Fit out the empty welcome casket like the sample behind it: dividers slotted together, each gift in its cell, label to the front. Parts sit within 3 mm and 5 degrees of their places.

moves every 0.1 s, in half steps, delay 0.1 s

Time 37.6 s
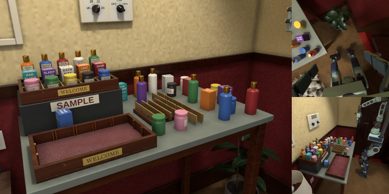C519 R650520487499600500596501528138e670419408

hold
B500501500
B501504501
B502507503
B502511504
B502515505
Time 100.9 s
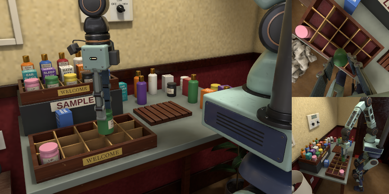C519 R466564408500600500530500595044e528434405

R439500446500592502500
R445500448502584502500
R460506462502562502500
R476514475500538502500
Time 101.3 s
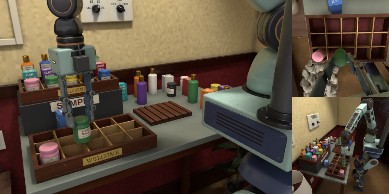C519 R453564396500600501582499558044e520439395

R489510489498518502500
hold
hold
R502500500500500500500
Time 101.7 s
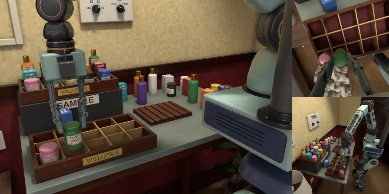C519 R451566394500600500588500547044e519440394

hold
R500502500
R500514500
R500530498
R500542498
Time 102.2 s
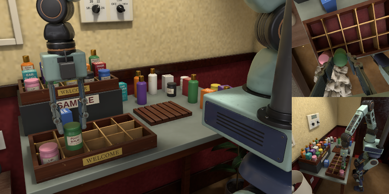C519 R451568394500600500588500547044e517442394

R500544500
R502534500
R500520500
R500510500
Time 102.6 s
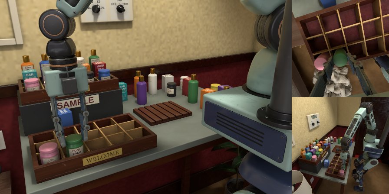C519 R451576394500600500588500547044e513445394

R500506500500500500510
R500502498500500500506
hold
hold
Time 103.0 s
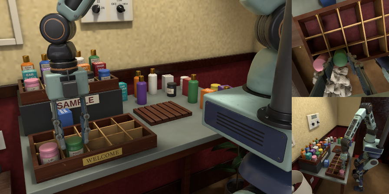C519 R451578394500600500588500547050e513445394

hold
hold
R500478500
R502452504
R511422515500502500500
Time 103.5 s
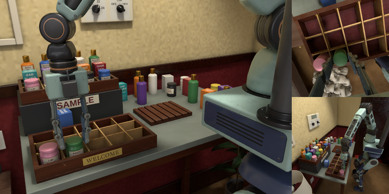C519 R451574394500600500588500547050e516443394

R523406532500504498500
R544418561500508498500
R564450585500512500500
R577480596500512500500
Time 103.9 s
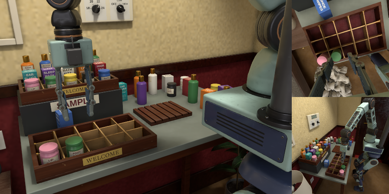C519 R459557404500600500590500543050e530433398

R582494601500512498512
R584500601500514498500
R584502599500514498500
R587500597500514498500
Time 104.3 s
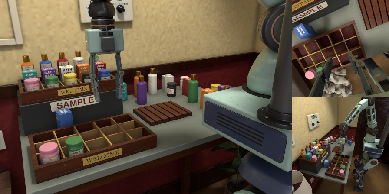C519 R477555426500600500594500534061e541428404

R589500597500514498500
R589500597500514498500
R590500600502514498500
R589500597502512500500
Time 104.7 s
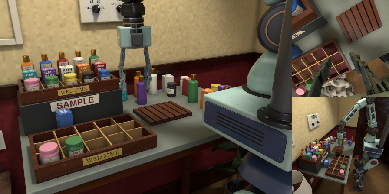C519 R496555447500600499597500523062e549426409

R591500594500514500500
R593500594500514498500
R595500594502514498500
R597500590502514498500
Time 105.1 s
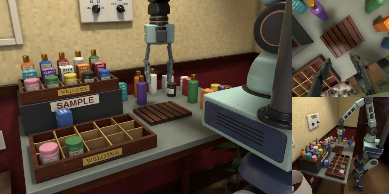C519 R517555468500600500599500513062e554426416

R598500588500514498500
R597500590500514498500
R598500586502512498500
R600500587502512500500
